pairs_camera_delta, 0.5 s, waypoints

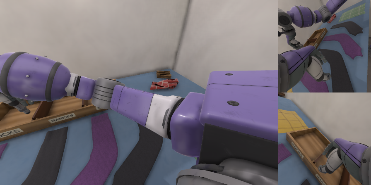R -436 54 358, 0 79 61, -68 -45 58, 39, tips 15 20 124, 21 74 125, 4 74 125, -13 75 122. L -368 245 131, 0 79 62, -29 59 -75, 40, tips 15 -19 124, 21 -74 126, 4 -74 125, -12 -75 122. Base. Head -55 38. Camera 396, 0 -79 -62

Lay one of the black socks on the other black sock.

R: position x=+0 y=+0 z=+0 rotation rx=+0.0 ry=+0.0 rz=+0.0 grip=+1 thumb thumb_x=+0 thumb_y=+0 thumb_z=+0 index index_x=+0 index_y=+0 index_z=+0 middle middle_x=+0 middle_y=+0 middle_z=+0 ring ring_x=+0 ring_y=+0 ring_z=+0 | L: position x=+0 y=+0 z=+0 rotation rx=+0.1 ry=+0.0 rz=+0.0 grip=+1 thumb thumb_x=+0 thumb_y=+0 thumb_z=+0 index index_x=+0 index_y=-1 index_z=+0 ring ring_x=+0 ring_y=+0 ring_z=+0 | base forward=-26 left=+84 turn_left=-7.8
